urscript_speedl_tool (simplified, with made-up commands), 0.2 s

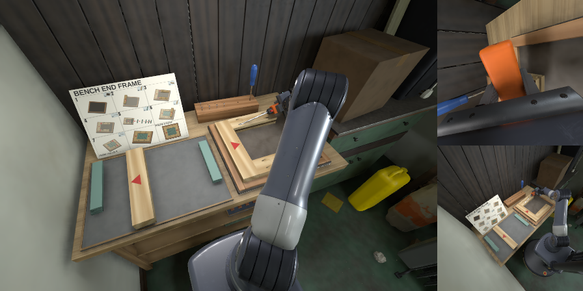R 297 577 761, -6 67 74, 41 69 -60, 42. Base. Head -20 49. Camera 680, 0 75 66, 100 0 0

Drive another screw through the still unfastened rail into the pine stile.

speedl(in_tool([-0.002, 0.001, -0.001, 0.00, 0.00, 0.00]), a=5)
rq_move(181)
set_base([0.000, 0.000, 0.00])
set_head([0.00, 0.00])
